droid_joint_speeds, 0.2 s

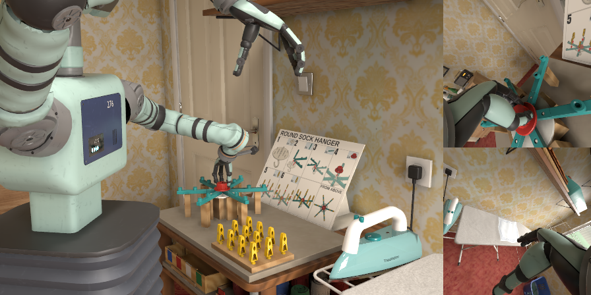R joints 121 69 -78 107 -119 103 -147, 454 -146 538, 0 0 -100, 100 0 0, 81, tips 13 -10 103, 18 89 104, 3 90 105. L joints -14 73 0 109 106 -145 -158, 224 568 130, 0 0 -100, 67 -74 0, 19, tips 23 -24 103, 18 -54 105, 2 -58 105. Torso joints 335. Base. Camera 533 -905 567, -20 96 -20, 98 20 -3

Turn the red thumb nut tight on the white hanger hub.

[0.02, 0.00, 0.00, -0.02, 0.01, 0.01, -0.02, 0.00, 0.000, 0.000, 0.000, 0.000, 0.000, 0.000, 0.000, 0.000, 0.000, -0.17, -0.11, 0.20, 0.19, -0.39, 0.13, -0.55, 1.00, 0.001, -0.005, 0.000, -0.001, 0.006, 0.000, 0.001, 0.006, 0.000, -0.008, 0.000, 0.000, 0.00]
